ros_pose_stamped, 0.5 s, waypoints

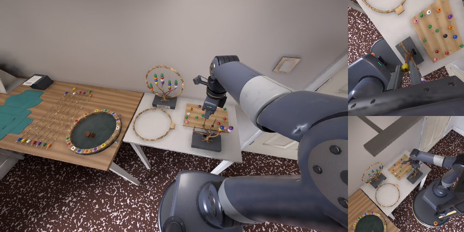R 368 87 277, -1 0 -100, 97 -26 -1, 19. Base. Camera 12 168 714, 58 12 -81, 20 -98 0
pose: {position: {x: 0.3681, y: 0.0873, z: 0.2765}, orientation: {x: -0.794, y: -0.608, z: 0.002, w: 0.002}}
gripper: {position: 0.0191}
base: {forward: 0.0000, left: 0.0000, turn_left: 0.000}

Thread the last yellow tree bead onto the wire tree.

pose: {position: {x: 0.3677, y: 0.0875, z: 0.2418}, orientation: {x: -0.794, y: -0.608, z: 0.003, w: 0.002}}
gripper: {position: 0.0091}
base: {forward: 0.0000, left: -0.0001, turn_left: 0.000}
